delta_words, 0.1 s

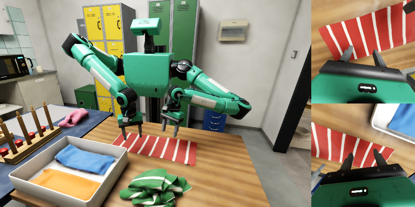R -114 424 614, 6 100 5, -98 7 -21, 64. L 70 426 655, -14 98 -11, -73 -3 68, 64. Base. Camera 516, 0 38 93, 100 0 0

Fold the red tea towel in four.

R right 23 down 5 near 8 cw 9 tipleft 1 L left 16 down 5 away 18 tipnear 2 ccw 9 B500500500
